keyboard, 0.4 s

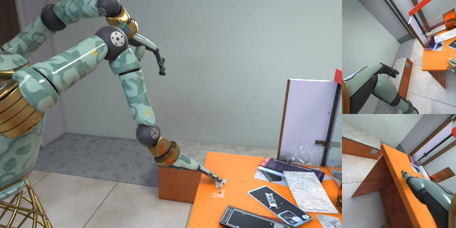R 38 420 606, 1 100 0, 96 -1 27, 26, tips 47 87 62, 22 121 81, 3 130 85. L -65 143 749, 0 100 0, -81 0 -59, 81, tips 13 10 103, 18 -89 104, 3 -89 105. Camera 1070, 0 33 94, 100 1 0

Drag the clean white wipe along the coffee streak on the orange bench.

R> s3 x2 middle 0 -1 0
